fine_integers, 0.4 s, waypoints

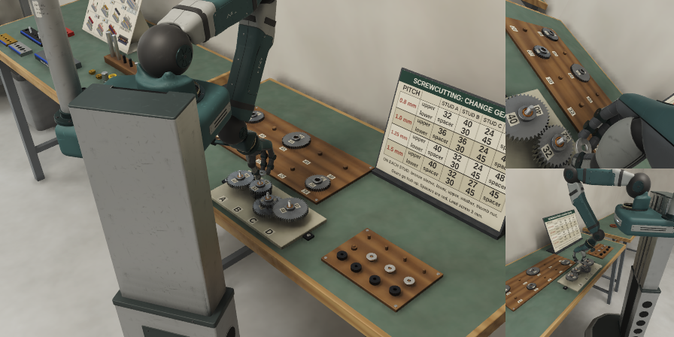R 346 -64 103, 2 -1 -100, 96 -26 2, 16, tips 16 30 124, 24 62 125, 5 61 125. Base. Camera -1077 -696 1173, 75 35 -56, 36 -93 -9
34595,-6356,10282,24821,18979,129,1606,1563,3035,12400,2378,6217,12514,506,6065,12501,0,0,0

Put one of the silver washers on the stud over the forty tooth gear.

37999,1578,9430,22127,22111,200,123,1851,6002,11174,2128,4745,11962,532,4627,11770,0,0,1
